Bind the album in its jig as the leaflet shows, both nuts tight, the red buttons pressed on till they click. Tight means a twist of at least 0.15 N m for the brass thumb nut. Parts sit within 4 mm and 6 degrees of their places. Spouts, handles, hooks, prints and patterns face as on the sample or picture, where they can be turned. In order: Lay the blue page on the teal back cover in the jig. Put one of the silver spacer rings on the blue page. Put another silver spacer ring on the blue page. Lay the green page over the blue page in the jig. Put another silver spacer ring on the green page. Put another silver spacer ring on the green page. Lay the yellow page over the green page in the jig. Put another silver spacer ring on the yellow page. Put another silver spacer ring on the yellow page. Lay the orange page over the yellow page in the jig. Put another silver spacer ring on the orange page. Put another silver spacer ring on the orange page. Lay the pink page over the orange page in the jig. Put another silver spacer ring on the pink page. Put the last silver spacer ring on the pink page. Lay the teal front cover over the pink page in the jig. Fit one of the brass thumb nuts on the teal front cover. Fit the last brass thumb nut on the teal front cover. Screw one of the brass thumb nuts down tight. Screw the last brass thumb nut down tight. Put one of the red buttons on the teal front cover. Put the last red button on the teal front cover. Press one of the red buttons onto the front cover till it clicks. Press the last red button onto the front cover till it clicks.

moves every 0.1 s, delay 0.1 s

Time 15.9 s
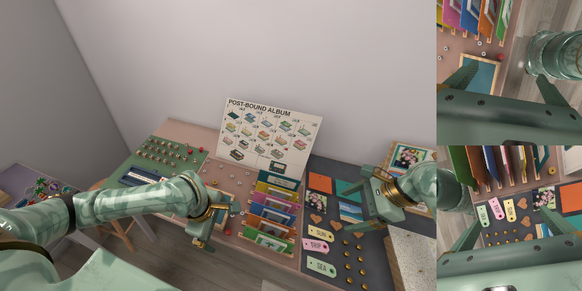C545 R595633313465593515538500592110e605598232 L501636304534594505465517408110e412601297 E521545

B532524499
B531524500
B530523500
B529522500
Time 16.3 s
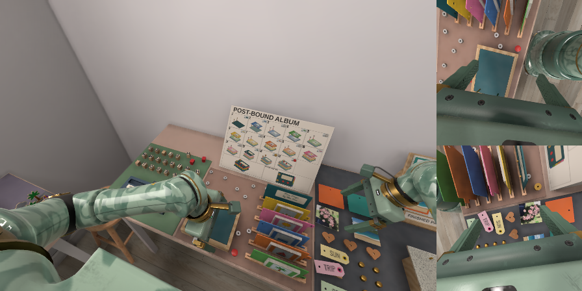C545 R595633312465593515538500592110e605598232 L501636303534594505465517408110e412601297 E521545

B527521500
B525519500
B523517500
B520516500
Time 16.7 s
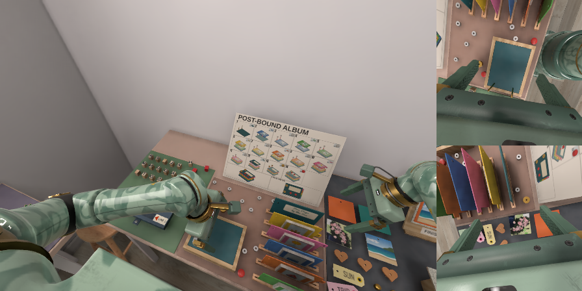C545 R595633312465593515538500592110e605598232 L501636303534594504465517408110e412601297 E521545

B518514499
B515511499
B512509500
B508507500
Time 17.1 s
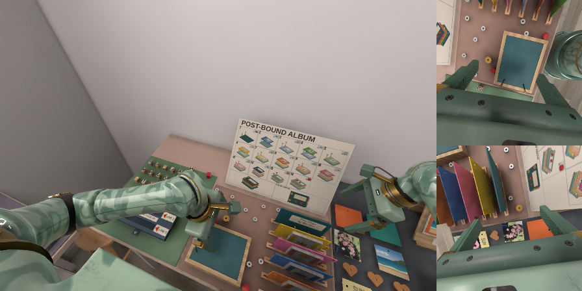C545 R595633312465593515538500592110e605598233 L501636303534594504465517408110e412601298 E521545

B505504500
hold
hold
hold
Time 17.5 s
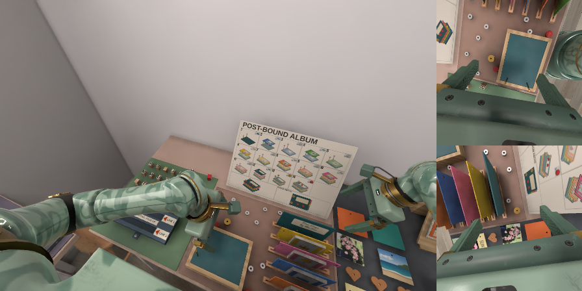C545 R595633312465593515538500592110e604598234 L501636304534594505465517408110e412601299 E521545

hold
hold
E492504
E469514
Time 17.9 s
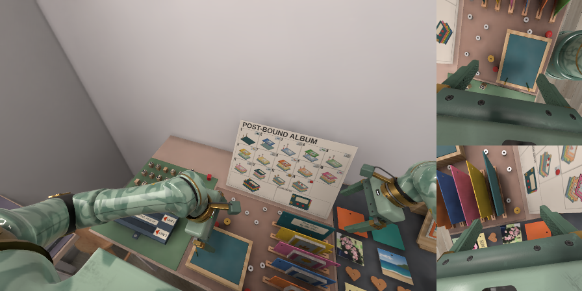C545 R595633313465593514538500593110e604598235 L501636304534594505465517408110e412601298 E521545

E441527
E423535
E426533
E450522
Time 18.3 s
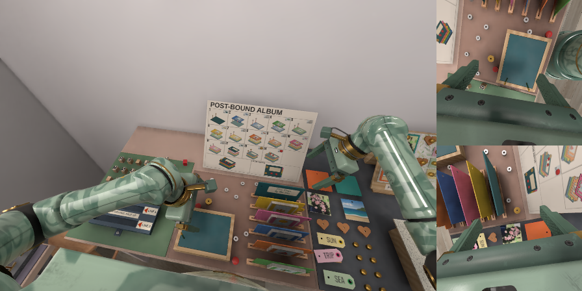C551 R573631334463593506515500599110e601596261 L484634303532594513488517402110e399599277 E507551

hold
hold
hold
hold
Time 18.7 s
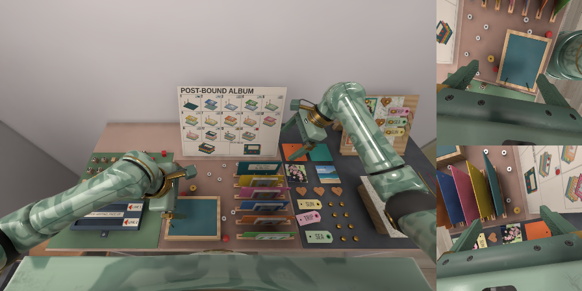C554 R560630344462593501502500600110e596595274 L475633302530594516500517401110e394598265 E500554

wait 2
R501502493500500503500
R501505485500500506500
R503509474501500511500
R504513464501500515460
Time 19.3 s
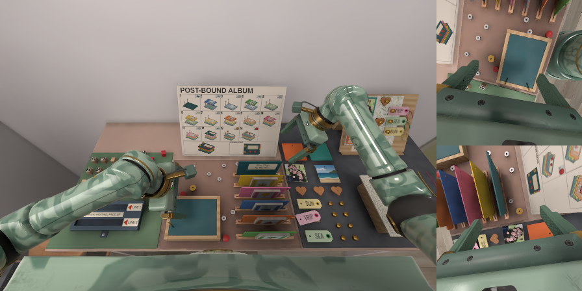C554 R560631341458591501502500600110e598596271 L475633301530594516500517401110e394598265 E500554

R505515457501499518460e509517450
R505516455501499519460e504516448
R505516455500500519460e501513449
R505516455500500519477e499509452
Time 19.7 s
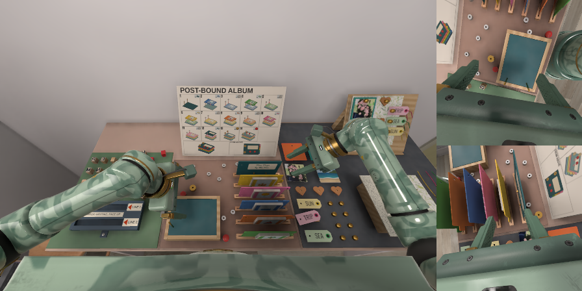C554 R561638324437578503502498600049e601603250 L475633302530594516500517401110e394598265 E500554

R505515456501499518500e497506456
R505514458501499517500e495504462
R504511467500499514500e495502473
R503507478500500509500
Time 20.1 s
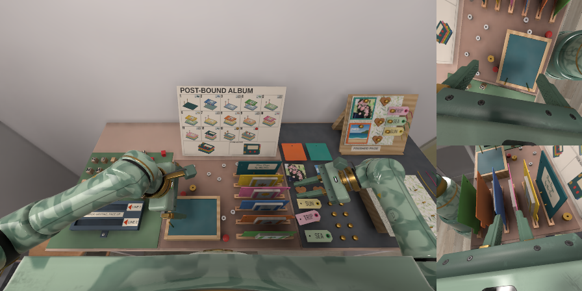C554 R563645303417555504502496600026e599606228 L475633302530594517500517401110e394598265 E500554

R501504489500500505500
R500501497
hold
hold
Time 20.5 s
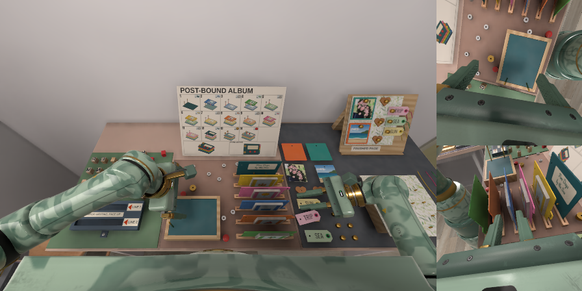C554 R564646299413550505503496600026e598607226 L475633302530594517500517401110e394598265 E500554

R496502500
R491505500
R483510500
R476515501
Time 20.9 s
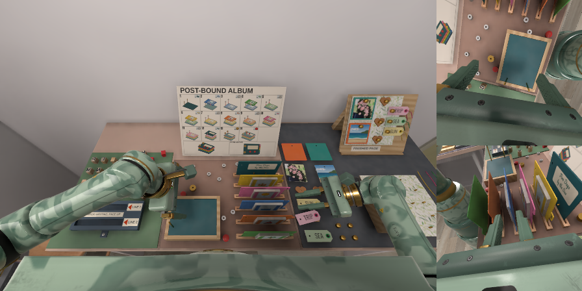C554 R562647299413550504502496600026e597607226 L475633302530594517500517401110e394598265 E500554

R472517501
R473515500
R482509500500500499500
R491505500
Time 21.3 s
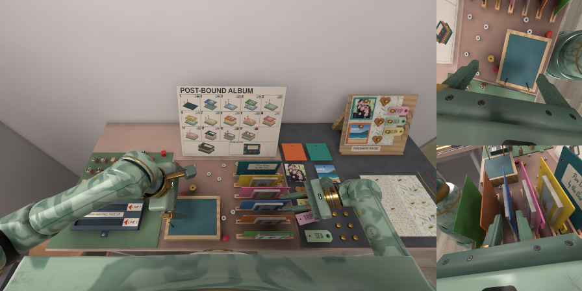C554 R550655299413550504502496600026e588612227 L475633302530594517500517401110e394598265 E500554

R497502500
hold
hold
R500499500500500500474
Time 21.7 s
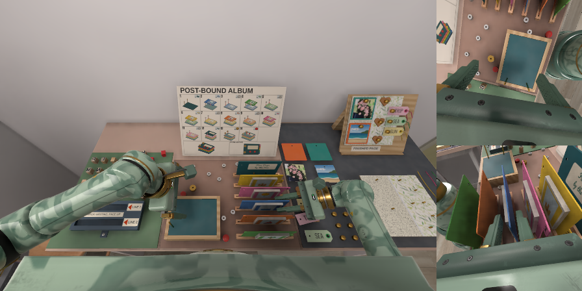C554 R549656300414550504502496600026e588612227 L475633302530594517500517401110e394598265 E500554

hold
hold
hold
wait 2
R500497500
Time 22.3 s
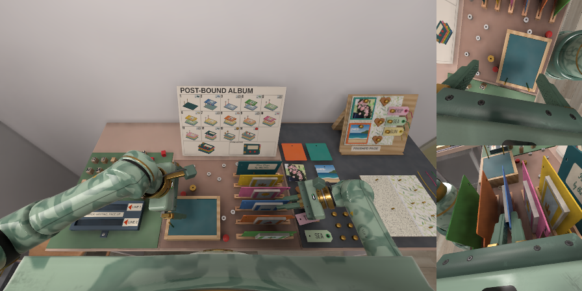C554 R549656300414550504502496600009e588612227 L475633302530594517500517401110e394598265 E500554

R501488500e502499498
R503478500e508497496
R508466500e518492496
R512456500e525488496
